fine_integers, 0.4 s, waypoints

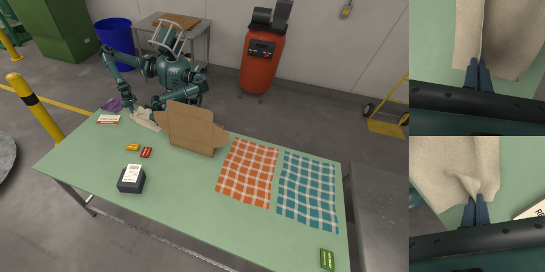R 416 -160 853, 1 8 -100, 98 -18 -1, 2. L 462 85 852, -2 -10 -100, -98 18 1, 2. Base. Camera 1314 737 1857, -64 -23 -74, -36 93 2
41556,-15991,85333,-23740,-19705,-870,179,46181,8545,85242,19648,-23458,896,181,0,0,0

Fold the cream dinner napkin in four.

41770,-16284,85133,-23745,-19704,-869,1979,46379,8658,85144,19639,-23458,894,1981,4,-19,-1
